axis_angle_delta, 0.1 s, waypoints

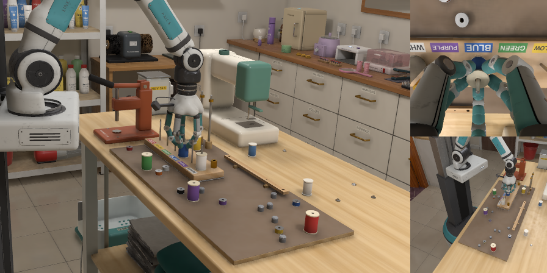R 471 105 884, -2 -2 -100, 60 80 -3, 24, tips 0 -20 147, 20 -6 146, 11 16 147, -13 17 147, -21 -7 147. Camera 179 -1447 1410, 21 93 -31, 98 -21 5

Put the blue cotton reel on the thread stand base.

position: 0.0 0.0 0.0; rotation: 0.51 -0.86 -0.01 0.2; gripper: 1.0; thumb: 0.0 1.0 -0.5; index: -1.0 0.3 -0.5; middle: -0.9 -1.0 -0.7; ring: 0.9 -1.0 -0.7; little: 1.2 0.2 -0.6
